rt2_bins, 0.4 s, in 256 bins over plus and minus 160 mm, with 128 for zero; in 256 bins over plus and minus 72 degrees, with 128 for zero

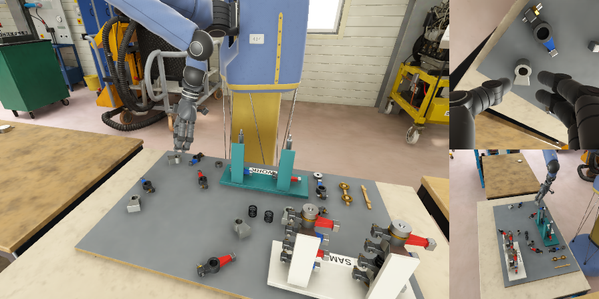R 560 -388 92, 12 -30 -95, 92 38 0, 36, tips 0 -30 177, 15 29 178, -15 29 178. Base. Camera 1341 -215 525, -86 0 -51, 1 100 -1

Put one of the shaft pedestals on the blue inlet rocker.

0 126 123 120 128 128 126 195 128 128 128 128 128 128 128 128 128 128 128 128
